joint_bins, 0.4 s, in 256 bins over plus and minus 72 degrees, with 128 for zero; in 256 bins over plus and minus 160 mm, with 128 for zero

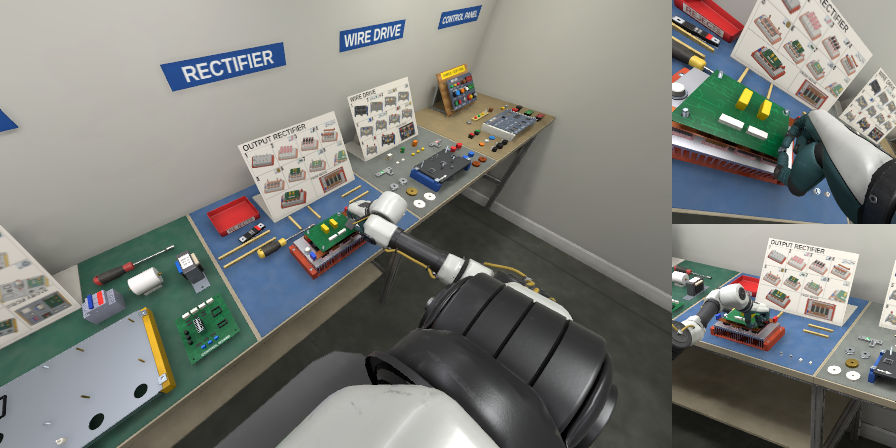R joints -12 47 108 26 -53 31, 425 -446 80, 8 -2 -100, 98 -18 8, 1, tips 17 35 106, 19 57 108, 7 44 69, -9 41 62, -21 40 56. Torso joints 447. Base. Head -39 48. Camera 51 -57 698, 52 -42 -75, -63 -77 0

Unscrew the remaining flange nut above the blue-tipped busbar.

133 143 118 192 137 55 0 128 128 128 128 128 128 128 128 128 128 128 128 128 128 128 128 128 128 128 128 128
